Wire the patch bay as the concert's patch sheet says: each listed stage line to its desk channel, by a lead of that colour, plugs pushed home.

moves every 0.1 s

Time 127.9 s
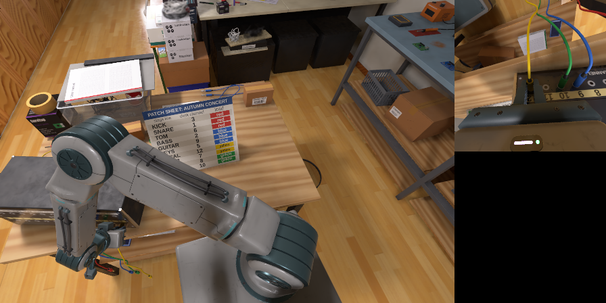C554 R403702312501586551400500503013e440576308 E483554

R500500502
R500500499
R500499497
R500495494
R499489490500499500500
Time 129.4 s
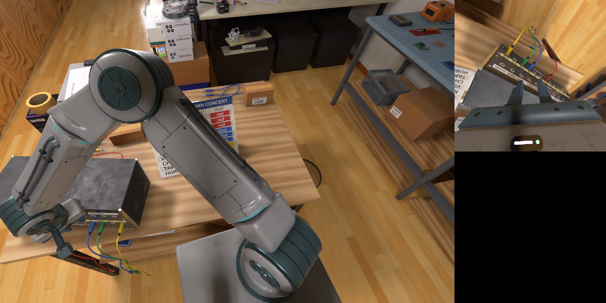C554 R386659304480596520430500428029e462552319 E483554

R482460502494469492500e513507525
R483461502495470491500e506512521
R485465502496473492500e500513515
R488471501497477493500e496512509
R492479500499484495500e495509504
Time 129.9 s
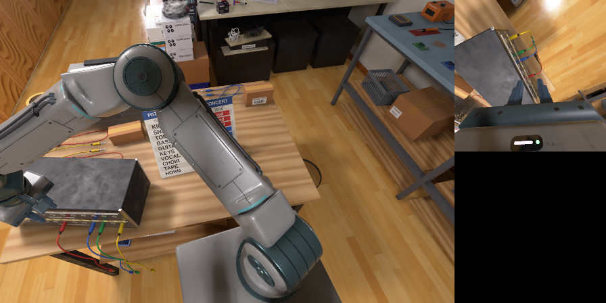C554 R378641305488599503472500404029e465557329 E483554

R495487500500490497500e496506501
Re497502500
R499499501500499499500
hold
R500500500500500500500
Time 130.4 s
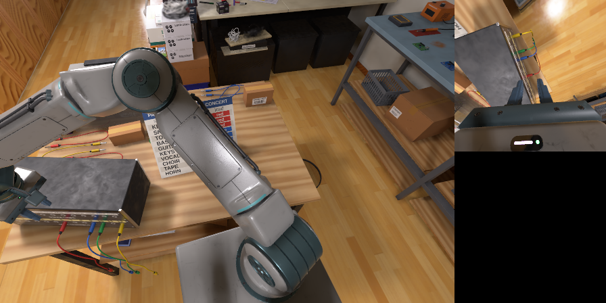C554 R377639305490599503477500403029e464559329 E483554

hold
hold
hold
hold
B499500498
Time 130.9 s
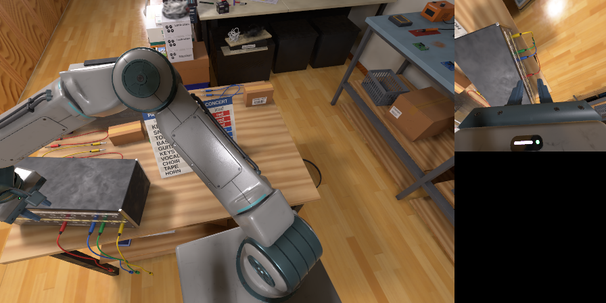C554 R377639305490599503477500403029e464558329 E483554

B496500492
B492500483
B487500473
R501500501 B482501464
B478501456
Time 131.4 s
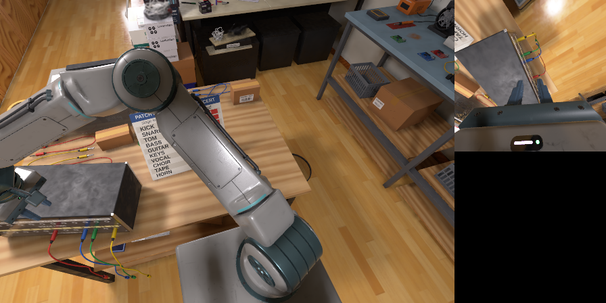C554 R377639305490599503477500403029e463558329 E483554

B474501449
B470501443
R501499500 B467502436
B465502430
B462503425
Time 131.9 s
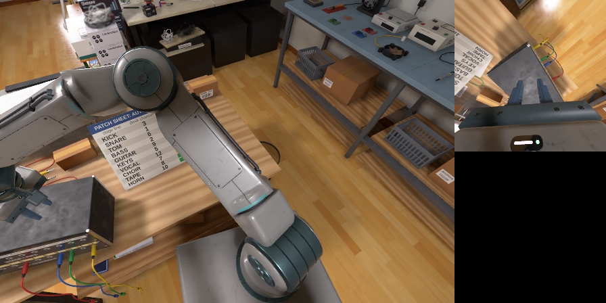C554 R377639305490599503477500403029e462558329 E483554

R500500500 B460503422
R500500500 B458503418
B458503417
B457504415
B457504415
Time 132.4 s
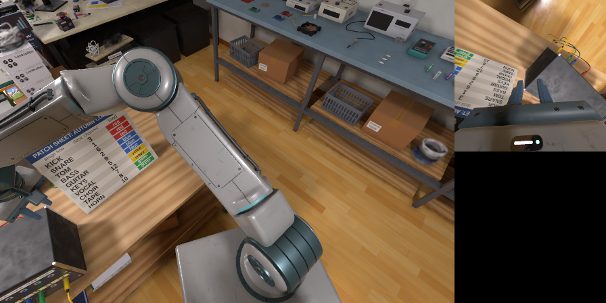C554 R377639306490599503477500403029e464558329 E483554

B457504417
B458504420
B459503422
B461503426
B464503430
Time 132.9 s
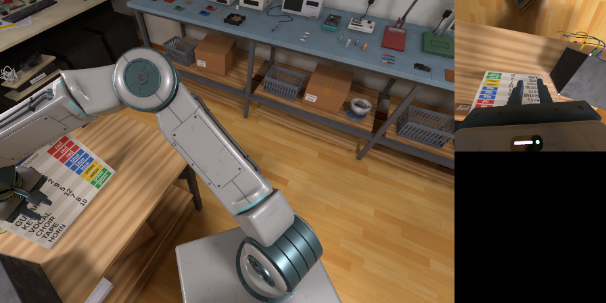C554 R377639306490599503477500403029e464558329 E483554

B467503434
B470502442
B473502450
R500500499 B476502457
R500500499 B481501463
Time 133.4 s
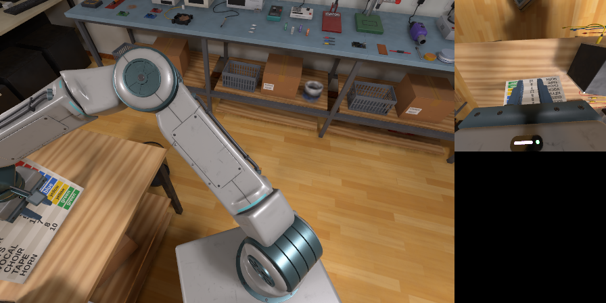C554 R377639306490599503477500403029e464558330 E483554

B486501472
B490501480
R499500500 B494501487
R500500499 B500501493
B507501492
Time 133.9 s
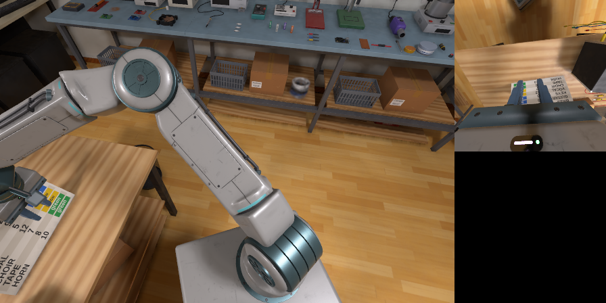C554 R377639305490599503477500403029e464558329 E483554

B516501485
B525500475
R500500503 B533500464
B540499456
B548498451
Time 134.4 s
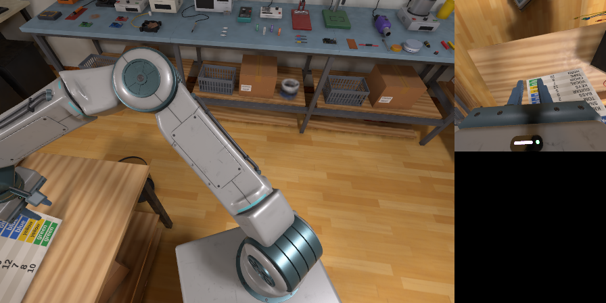C554 R377639305490599503477501403029e464558326 E483554

B554497445
B560496441
B565496438
R501500501 B569495437
B571495436
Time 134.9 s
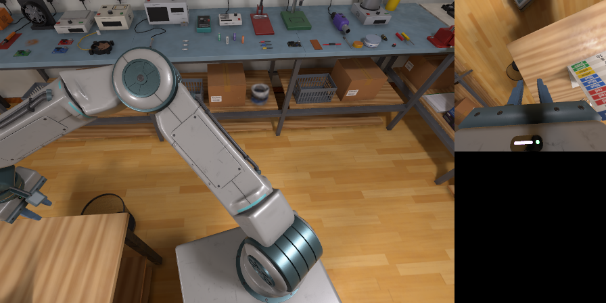C554 R377639305490599503477500403029e464558329 E483554

B572494435
B573494436
B572494437
B571495441
B568495445
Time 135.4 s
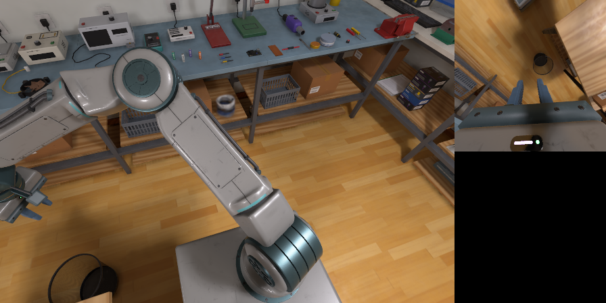C554 R377639305490599503477500403029e464558324 E483554

B564495448
B558496452
B552496459
B546497465
B539497470
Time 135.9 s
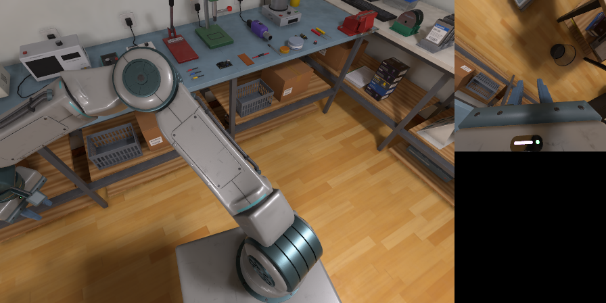C554 R377639305490599502477500403029e464558326 E483554

R500499499 B531498478
B522498485
R500499497 B513499493
B506499499
B504499504
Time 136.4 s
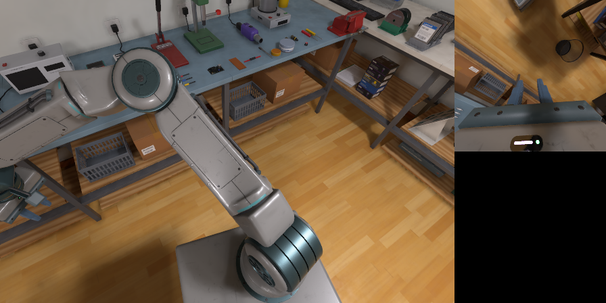C554 R377639305490599503477500403029e464558329 E483554

B507499508
B512499514
B518499522
R500500500 B523499532
R500500499 B528500541
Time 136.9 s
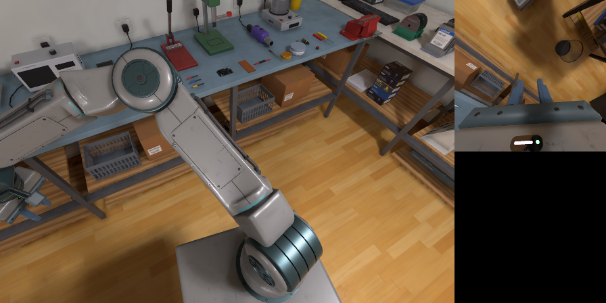C554 R377639305490599503477500403029e465558328 E483554

B533501550
B538501556
B542502561
R500500500 B547503566
B551504571
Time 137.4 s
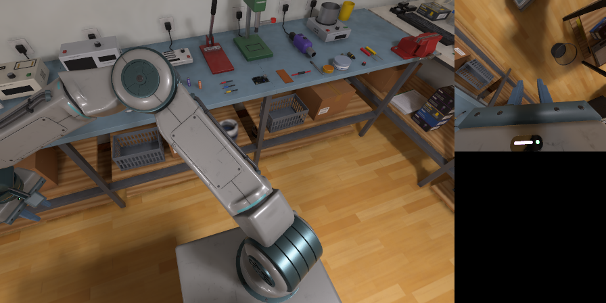C554 R377639305490599503477500403029e466558328 E483554

B555505573
B558505576
B561506578
B564507581
B567507583
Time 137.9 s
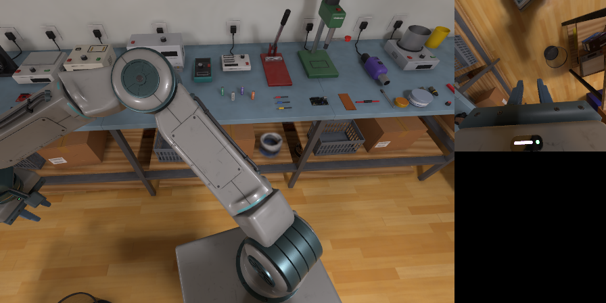C554 R377639305490599503477500403029e467558327 E483554

B570508582
R500500500 B572508582
B573508583
R499500499500499500500 B574508582
B575508584
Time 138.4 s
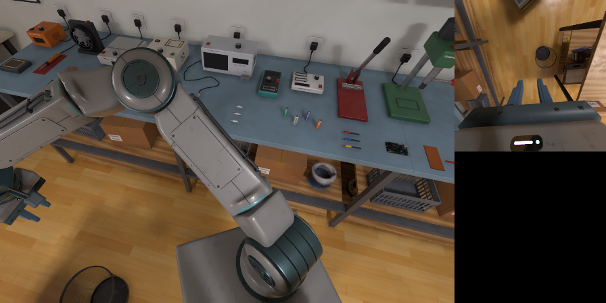C554 R377639304490599503478500402029e467558327 E483554

B576508584
B576508584
B575507583
B574507583
B573507582
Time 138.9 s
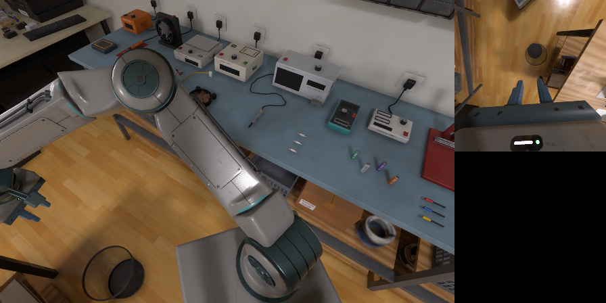C554 R377639304490599503478500402029e467558327 E483554

B572507582
B571507578
B569506575
B567506571
B564505568
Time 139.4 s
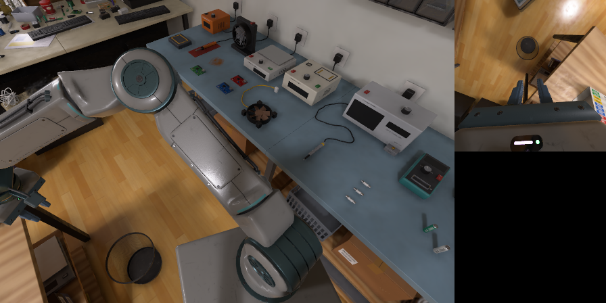C554 R377639304490599503478500402029e467558327 E483554

R501500500 B561505565
B557504560
B554503556
R500500500 B550503551
B546502548
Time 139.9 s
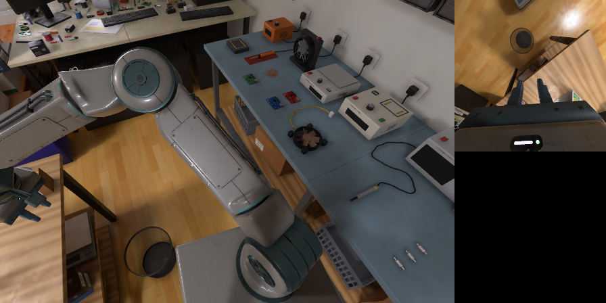C554 R377639304490599502478500402029e466558327 E483554

B542502544
B538501538
B533501533
R500500501500501500500 B529501527
B524500523
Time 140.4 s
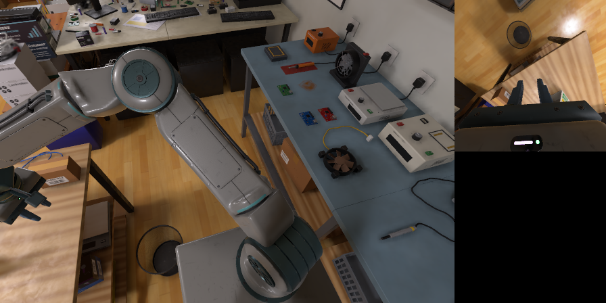C554 R377639305490599503478500403029e464558329 E483554

B519500516
R501499501 B513500511
B509500509
hold
hold
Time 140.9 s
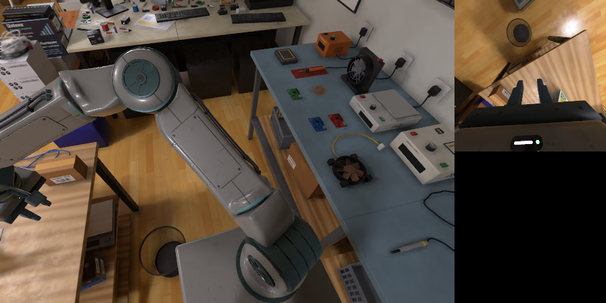C554 R377639305490599503477500403029e464558329 E483554

hold
hold
hold
hold
hold
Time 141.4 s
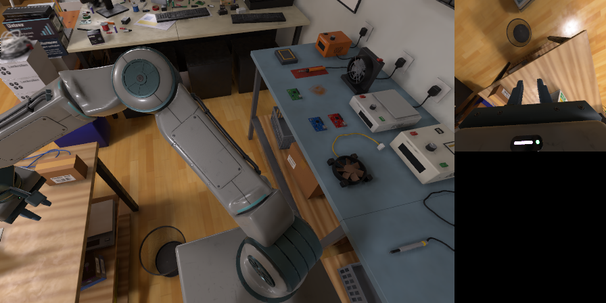C554 R377639305490599503477500403029e464558329 E483554

hold
hold
B500500499
B504500492
B512500477
R500500502 B521499458
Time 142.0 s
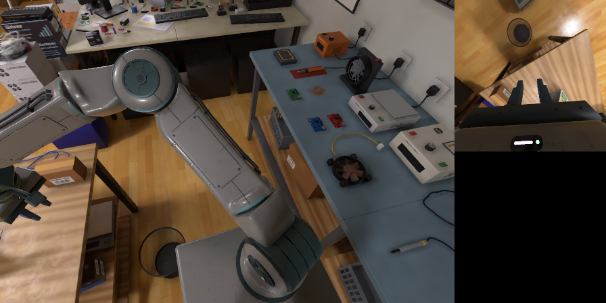C554 R377639305490599503477500403029e464558330 E483554

B528498440
R501500504 B533498429
B535497425
B535497425
B533497430
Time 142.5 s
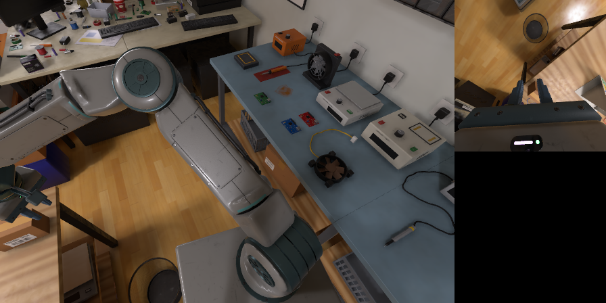C554 R377639306490599503477500403029e465558329 E483554

B529498442
B521498457
B512499476
R500499497 B506499494
R500499496 B508499508
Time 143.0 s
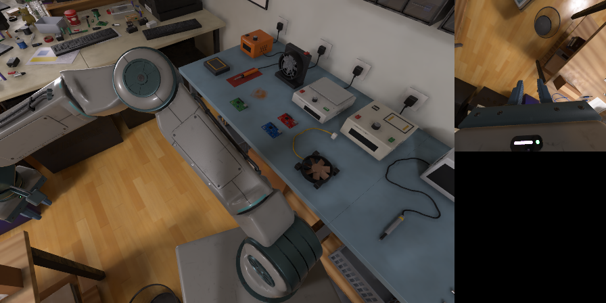C554 R377639305490599502477500403029e464558329 E483554

B516499516
B527499523
R500501502 B537500529
B545500536
R499500499 B551501541
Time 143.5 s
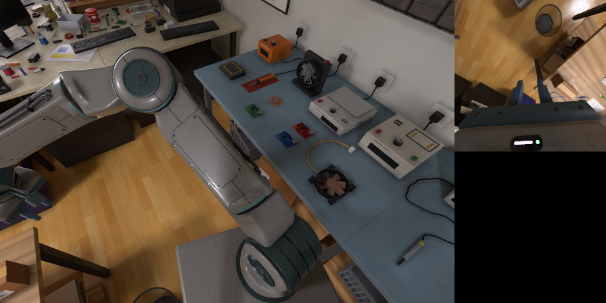C554 R377639305490599503477500403029e464558329 E483554

B558502545
B563502550
B567503553
B570503555
R500500499 B572504557
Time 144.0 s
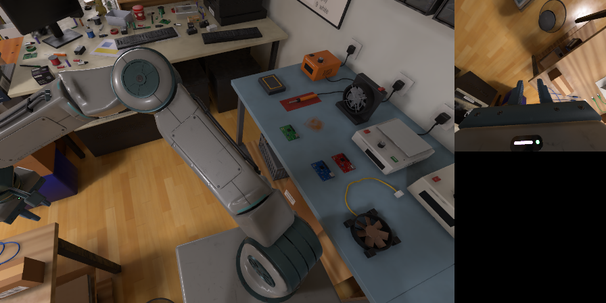C554 R377639305490599503477500403029e461558331 E483554

B571504555
B569504554
B567503550
B563503547
B557503544
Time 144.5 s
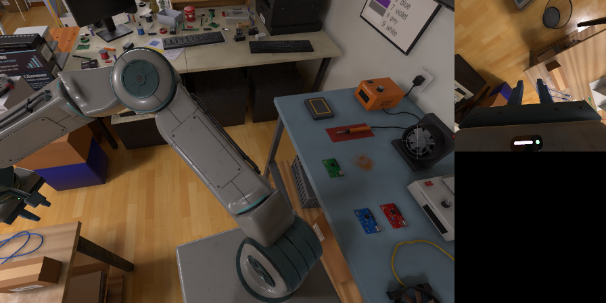C554 R377639305490599503477500403029e464558328 E483554

B551502539
B543502531
R501500501 B535501524
B526501518
R501499500 B516501511
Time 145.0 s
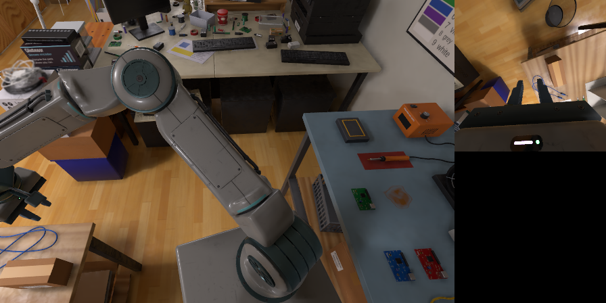C554 R377639305490599503477500403029e464558329 E483554

B507501505
B506501504
B512501509
B521501518
B531501524
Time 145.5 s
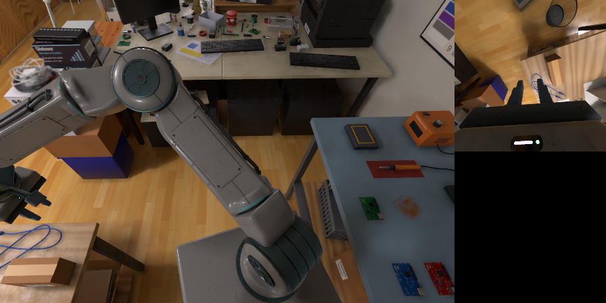C554 R377639305490599503477500403029e464558329 E483554

R500500500 B540502530
R500500500 B547502536
B554503542
B559503546
R499501500 B564503551
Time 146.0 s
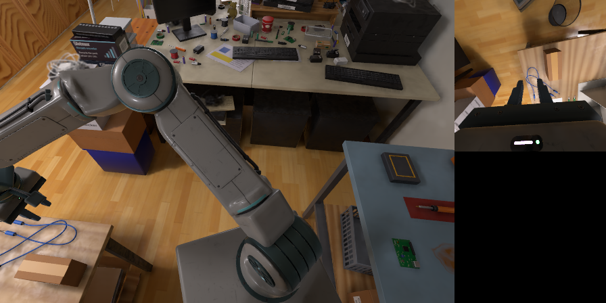C554 R377639305490599503477500403029e464558329 E483554

B568504553
B571504557
B572504558
B571504557
B570504557
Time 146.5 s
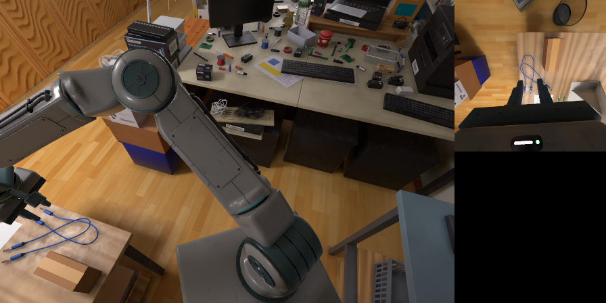C554 R377639305490599503477500403029e464558328 E483554

R500499499 B568504555
B565504551
B560503547
B553503542
R501500500 B546502537
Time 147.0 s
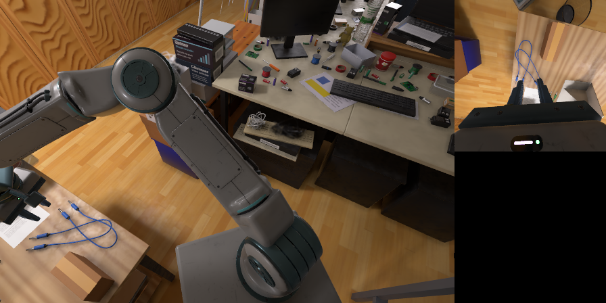C554 R377639305490599502477500403029e464558328 E483554

B539502531
B532501522
B523501515
R501500500 B513501507
R501499500
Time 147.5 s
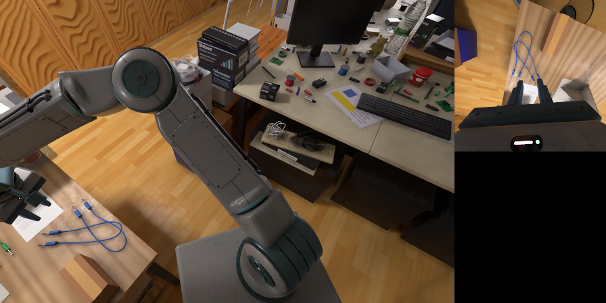C554 R377639305490599502477500403029e464558328 E483554

hold
hold
hold
hold
hold
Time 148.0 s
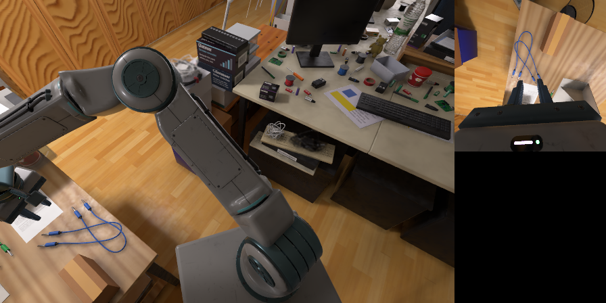C554 R377639305490599503477500403029e464558329 E483554

hold
hold
hold
hold
E504500
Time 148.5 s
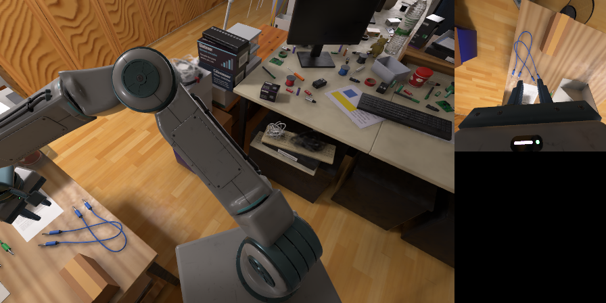C554 R377639305490599503477500403029e464558329 E483554

E521500
E551499
E585499
E616499
E635499
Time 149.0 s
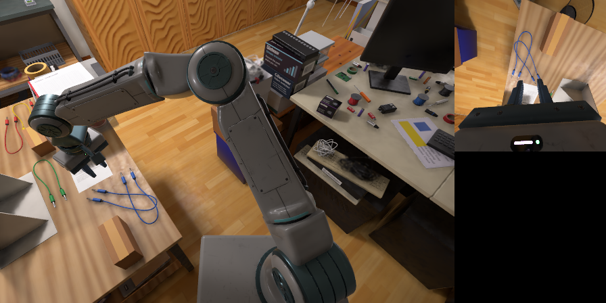C554 R411639343491599506444500417029e501558334 E504554

E642498
E634498
E612499
E579499
hold
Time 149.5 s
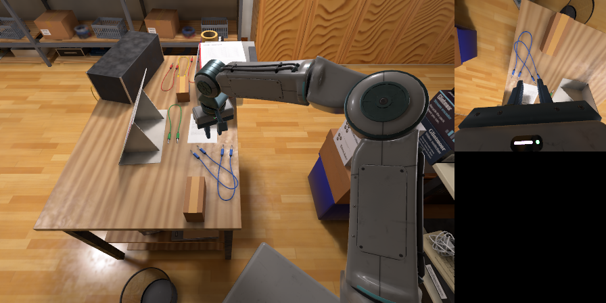C553 R490639372496599510407500464029e559558313 E539553

hold
hold
hold
hold
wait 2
R499500502498503499503
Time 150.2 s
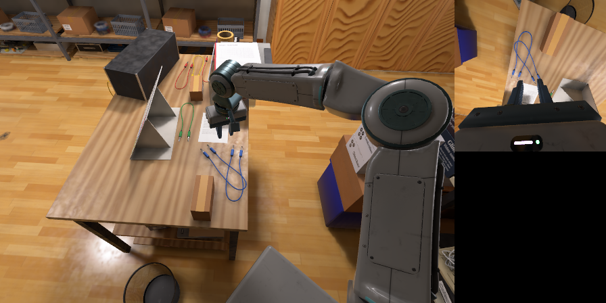C553 R496639372497599510405500468029e562558310 E542553

R496502506495505499506
R489511514494505499500
R485521523497502499503
R480537531505493501500
R477549535513483504503e490535518
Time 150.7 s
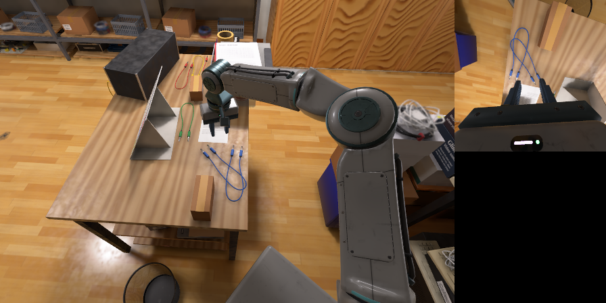C553 R490648381498600506405500470038e553569317 E542553

R477555536517478507500
R477556536518477510500
R476556534517477511500
R477558530515479511504e503552513
R481560525512482510500e502558511
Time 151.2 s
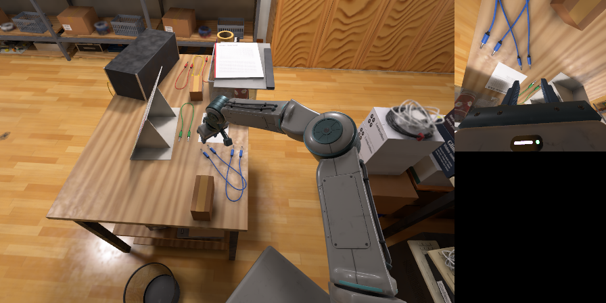C553 R478678399476593528424500436045e552592326 E542553

R485562520510486508500e499559507
R490559513507491506500
R494553507504495504500
R498538503
R500524501501499501500
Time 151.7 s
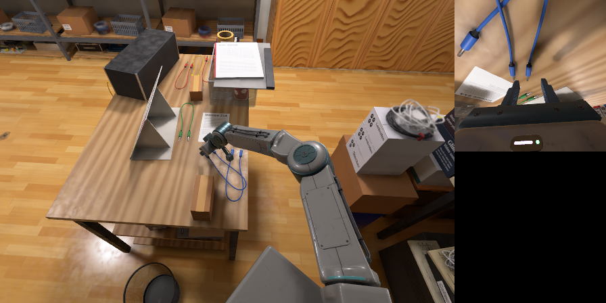C553 R473707405463587532434500425045e549617327 E542553

R500510500
hold
hold
hold
hold
R500501501500500500494
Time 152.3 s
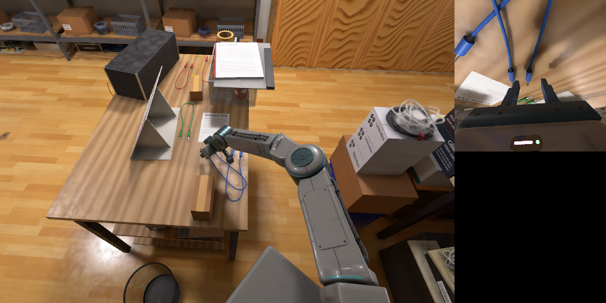C553 R473709405462587533434500424045e548619327 E542553

R500503501500499500500
R500505500500498500491
R501506500500497500500
R501506500
R501506501501499500500
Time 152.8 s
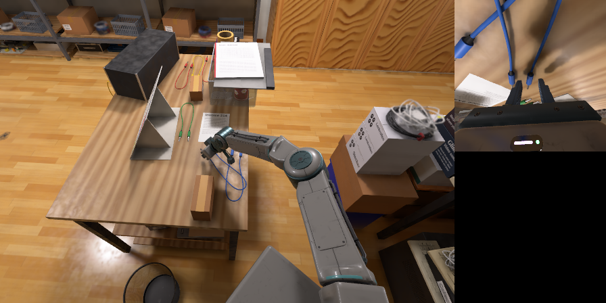C553 R473712405461587531437500422033e548622327 E542553

R500505500
R500505500
R500506500
R500506500
R499505501
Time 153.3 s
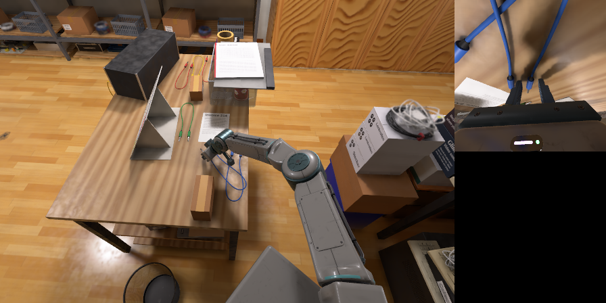C553 R473715405461586532437500422033e547625327 E542553

R498503502
R496503503
R496503503
R496504502
R500500500 B500500500
